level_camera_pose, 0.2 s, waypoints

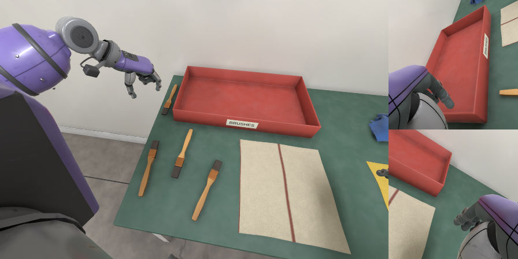R 418 369 106, 0 100 1, 37 0 93, 96, tips 15 -12 123, 21 106 124, 4 106 125, -13 107 122. L -154 355 438, -1 99 10, -91 4 -41, 44, tips 15 -4 125, 15 -83 125, 6 -43 74, -10 -40 66. Base. Head 30 52. Camera 551, 0 79 62, 100 0 0
R604592276500600501537500593096t500500500i500500500m500500500r500500500 L462589359499599510409504459044t500500500i500500500m500500500r500500500 B500500500 E500500

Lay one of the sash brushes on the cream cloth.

L462591364500598517405505469031t500491500i500512500m500500501r500501500
